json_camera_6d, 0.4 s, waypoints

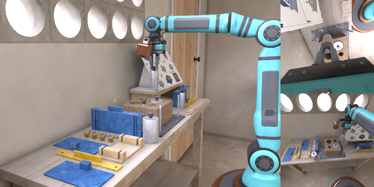R 76 -141 1323, 1 98 20, 88 9 -46, 19. Camera 385, -1 -98 -20
{"arm": {"position": [0.076, -0.141, 1.323], "rotation": [0.470, -0.177, 0.865, 0.883, 0.085, -0.462], "gripper": 0.019}}

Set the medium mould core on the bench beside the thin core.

{"arm": {"position": [0.171, -0.140, 1.417], "rotation": [0.470, -0.178, 0.865, 0.883, 0.084, -0.462], "gripper": 0.000}}
